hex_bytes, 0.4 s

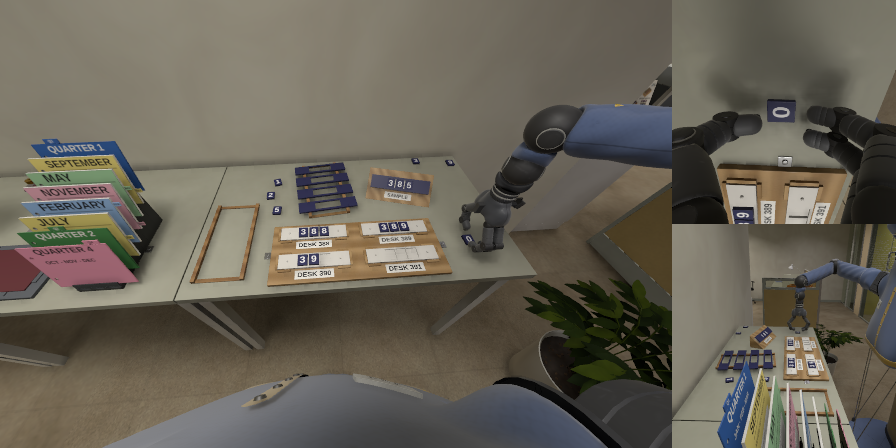R 429 580 434, -1 100 0, 7 0 -100, 47, tips 0 -36 158, 15 34 160, -15 34 160. Base. Head 1 50. Camera 606, 0 76 65, 100 1 0

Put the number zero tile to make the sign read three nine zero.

81E8008167F780F819B00800800800800800800800800800800800800800800
